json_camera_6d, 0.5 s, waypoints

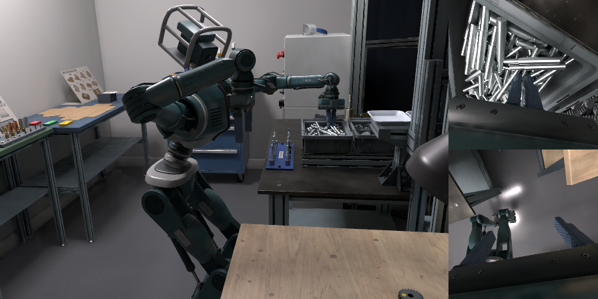R 58 -49 1175, 4 95 30, -27 30 -91, 110. L 489 -111 1848, -1 100 4, 100 1 7, 8. Base. Camera 1410, -4 -95 -30
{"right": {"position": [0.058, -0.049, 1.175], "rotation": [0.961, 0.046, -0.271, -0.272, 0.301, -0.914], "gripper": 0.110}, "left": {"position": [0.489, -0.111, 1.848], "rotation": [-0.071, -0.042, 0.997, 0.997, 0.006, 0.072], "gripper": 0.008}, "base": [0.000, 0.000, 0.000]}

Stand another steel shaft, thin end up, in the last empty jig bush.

{"right": {"position": [0.057, -0.049, 1.175], "rotation": [0.961, 0.046, -0.272, -0.272, 0.301, -0.914], "gripper": 0.110}, "left": {"position": [0.486, -0.183, 1.827], "rotation": [0.421, -0.088, 0.903, 0.905, 0.102, -0.412], "gripper": 0.000}, "base": [0.000, 0.000, 0.000]}
